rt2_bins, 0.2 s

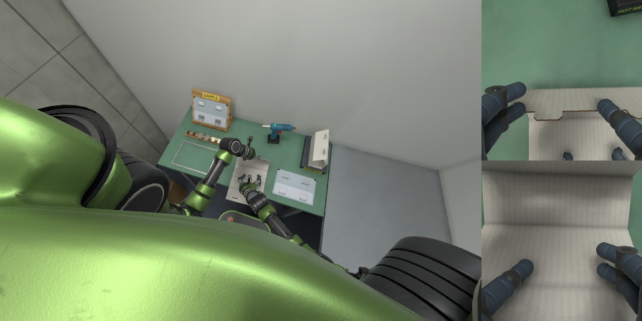R 387 59 20, 77 6 -63, 15 -98 10, 65, tips 0 -38 145, 12 44 147, -12 44 146. L 485 110 111, 42 4 -91, -4 -100 -7, 74, tips 0 46 146, 12 -45 147, -12 -45 147. Base. Camera 85 18 928, 39 13 -91, 32 -95 0

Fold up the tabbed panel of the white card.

0 128 128 128 128 128 128 109 128 128 128 128 128 128 128 128 128 150 129 126 126 156 128 106 128 128 128 128 128 128 128 128 128 128 128 128
